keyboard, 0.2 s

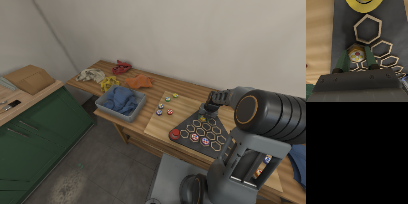R 338 588 365, 0 100 -1, 92 0 -40, 41. Base. Camera 635, 0 76 65, 100 0 0

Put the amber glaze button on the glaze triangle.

> z8
